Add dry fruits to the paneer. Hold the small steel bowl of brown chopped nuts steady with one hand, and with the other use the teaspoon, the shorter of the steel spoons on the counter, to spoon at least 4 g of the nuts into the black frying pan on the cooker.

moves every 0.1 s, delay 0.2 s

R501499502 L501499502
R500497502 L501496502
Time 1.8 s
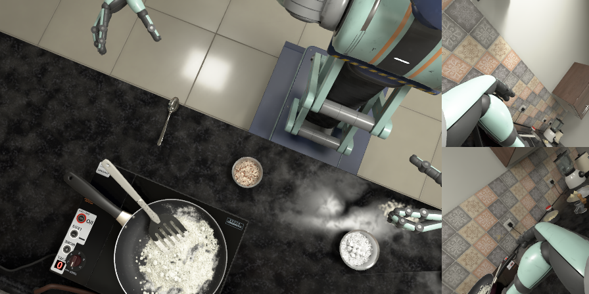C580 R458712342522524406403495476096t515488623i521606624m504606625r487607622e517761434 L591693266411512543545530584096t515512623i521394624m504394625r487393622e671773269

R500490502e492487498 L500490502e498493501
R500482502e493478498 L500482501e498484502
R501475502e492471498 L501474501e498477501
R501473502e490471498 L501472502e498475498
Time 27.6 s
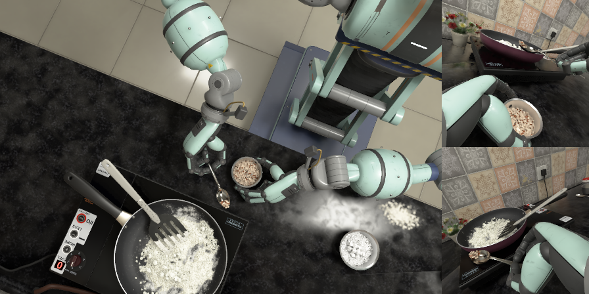C580 R499749276526570433407498462000t518535606i519553608m506544568r490541561e474709394 L525772279435562544557500582069t515493625i523406626m506413625r490459561e651764285

R472492467504511508500
R472493468505510508500
R476493470506509510500
R482493474507508513500e510510450
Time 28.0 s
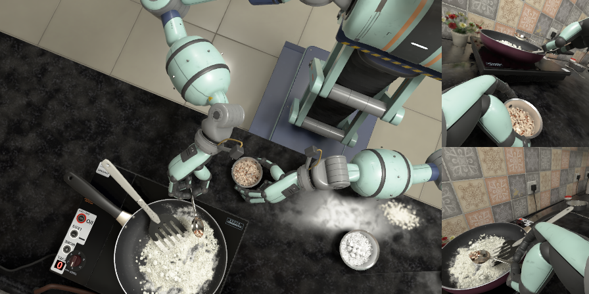C580 R487745261505574433403488479000t518535606i519553608m506544568r490541561e476725375 L525772279435562544557500583069t515493625i523406626m506413625r490459561e651764285

R491494483507505515500
R497494491506502517500
R501495496505500517500
R502496497505498517500i500498500
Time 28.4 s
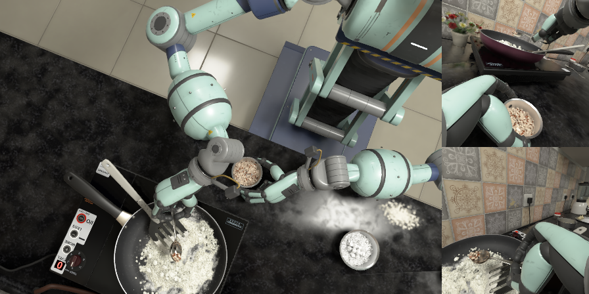C580 R478743249484580442405472488000t518535606i519553608m506544568r490541561e479729358 L525772279435562544557500582069t515493625i523406626m506413625r490459561e651764285

R502497497505496517500
R503498498505494517500
R503498498505493517500
R502497498505493516500e500496493
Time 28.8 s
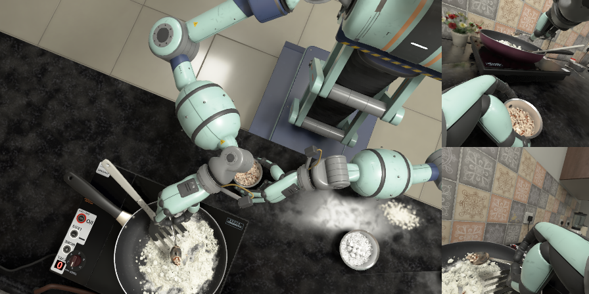C580 R477741247463577448417448481000t518535606i519553609m506544568r490541561e481729353 L525772279435562544557500582069t515493625i523406626m506413625r490459561e651764285

R502497498506493515500
R502496497507493515500t500504499i500497498
R502497497508492515500
R501497497509492514500
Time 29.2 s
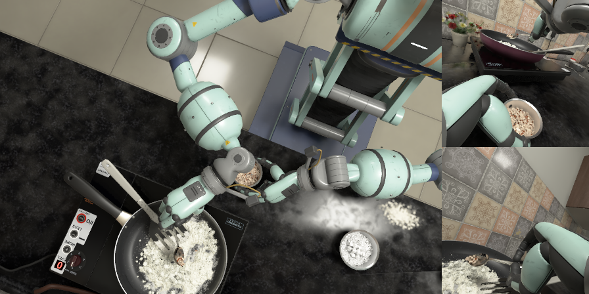C580 R478740246451571450434432468000t518535606i519553609m506543568r490541561e480727353 L525772279435562544557500582069t515493625i523406626m506413625r490459561e651764285

R502497497509493514500
R502496497509493514500
R502497497509492514500
R502497497508493513500e499493493
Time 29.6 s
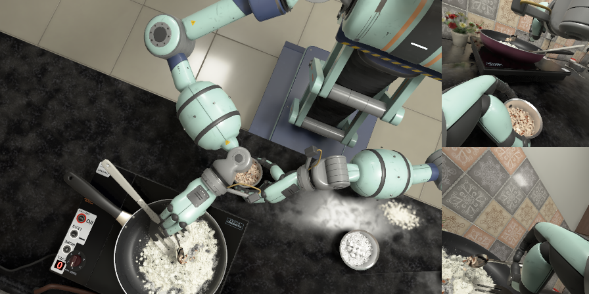C580 R478739244442567453452426454000t518536606i519553609m506543568r490541561e479725354 L525772279435562544557500582069t515493625i523406626m506413625r490459561e651764285

R501497498505496508500
hold
hold
R501499502
